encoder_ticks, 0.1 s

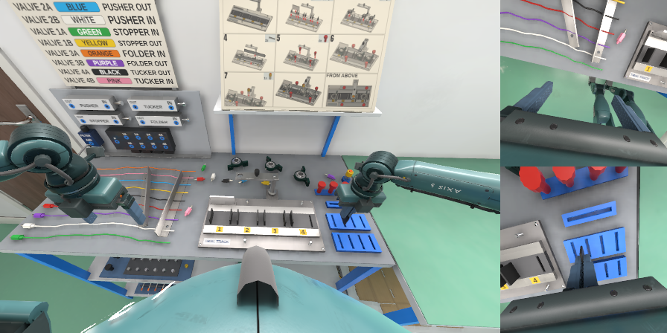R joints 76 61 -98 107 -103 73 -132, 418 -293 65, 0 0 -100, -1 -100 0, 3. L joints 102 84 -105 132 -91 87 -132, 314 326 187, 0 0 -100, 0 -100 0, 110. Torso joints 482. Base. Head 2 44. Camera 111 3 563, 72 2 -70, 3 -100 0
2917,2746,932,3264,879,2878,551,3,3211,3007,849,3555,1013,3037,547,110,482,0,0,2048,2067,2551

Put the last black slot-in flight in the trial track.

2915,2679,941,3286,866,2901,639,0,3211,3007,849,3555,1013,3036,546,110,482,0,0,2048,2067,2551
